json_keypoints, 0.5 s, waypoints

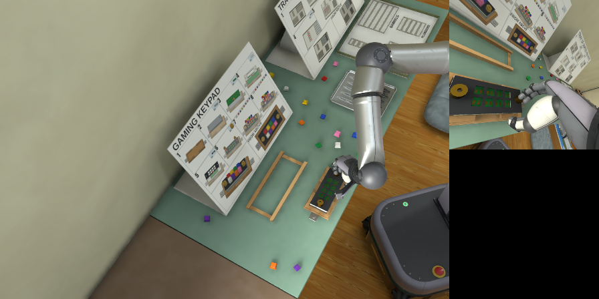R 452 -43 50, 1 -1 -100, 9 -100 1, 38, tips 12 13 104, 20 63 105, 5 65 105, -8 34 55. Base. Camera 816 546 1312, -4 -53 -85, -97 24 -10
{"arm": {"points": [450.9, -41.8, 169.6, 449.7, -14.2, 49.3, 454.9, -71.6, 49.9], "thumb": [12.3, 13.3, 104.3], "index": [19.9, 62.5, 105.0], "middle": [5.4, 64.6, 104.8], "ring": [-8.1, 33.9, 55.4]}, "base": [0.0, 0.0, 0.000]}

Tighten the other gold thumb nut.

{"arm": {"points": [436.8, -54.4, 174.3, 414.9, -33.8, 54.2, 459.5, -74.5, 54.3], "thumb": [12.3, 13.2, 104.3], "index": [20.3, 65.8, 105.4], "middle": [5.4, 65.6, 105.4], "ring": [-8.1, 33.9, 55.5]}, "base": [0.2, 0.1, 0.000]}
